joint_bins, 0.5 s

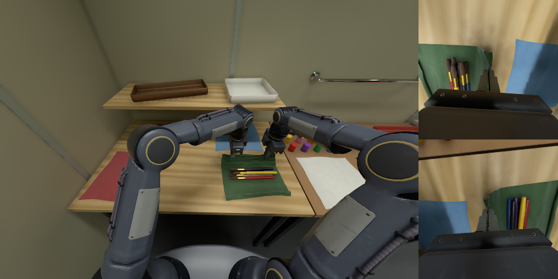R joints 0 21 -1 88 -21 66 -83, 499 -275 54, 9 0 -100, -100 0 -9, 2. L joints -36 52 11 63 -28 77 -39, 497 -112 55, 9 0 -100, 100 0 9, 2. Torso joints 309. Base. Head 0 42. Camera 56 -1 549, 74 0 -67, 0 -100 0

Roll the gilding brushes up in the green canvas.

125 105 129 152 124 115 133 9 118 110 126 154 121 114 143 10 128 128 128 128 128 128
